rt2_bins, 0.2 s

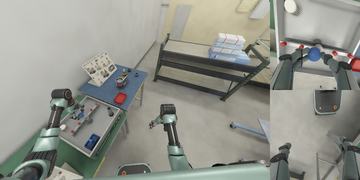R 396 -214 954, 0 0 -100, 0 100 0, 126, tips 0 -75 146, 12 74 147, -12 74 147. L 495 384 1022, 0 -1 -100, 94 -34 0, 26, tips 0 21 145, 12 -21 146, -12 -22 146. Base. Camera 133 -5 1661, 67 -5 -74, -7 -100 0

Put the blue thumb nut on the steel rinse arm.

0 128 128 128 128 128 128 0 128 128 128 128 128 128 128 128 128 134 118 122 129 129 132 232 128 128 128 128 128 128 128 128 128 128 128 128
